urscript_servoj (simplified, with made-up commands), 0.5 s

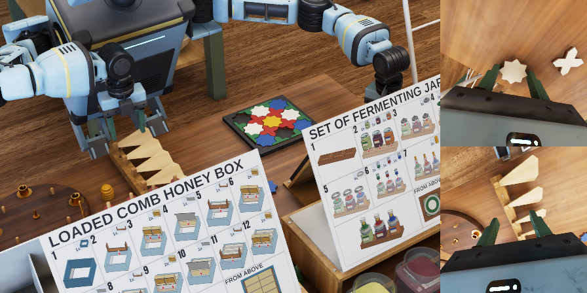R joints 142 37 -98 132 -73 83 100, 354 -124 130, 0 -1 -100, 14 99 -1, 64. L joints 117 54 -91 57 89 -86 -65, 599 521 23, -1 2 -100, -93 -38 0, 59. Torso joints 357. Base. Camera 1684 -549 1132, -70 36 -62, 50 86 -6
right: servoj([2.4837, 0.6491, -1.7105, 2.2966, -1.2786, 1.4489, 1.7434])
right: rq_move(106)
left: servoj([2.0425, 0.9427, -1.5837, 0.9973, 1.5559, -1.5044, -1.1267])
left: rq_move(117)
set_torso([0.357])
set_base([0.000, 0.000, 0.0000])

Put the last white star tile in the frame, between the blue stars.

right: servoj([2.4869, 0.6492, -1.7082, 2.2959, -1.2752, 1.4508, 1.7428])
left: servoj([2.1369, 1.0697, -1.6097, 1.4445, 1.5768, -1.5663, -0.6822])
left: rq_move(124)
set_torso([0.356])
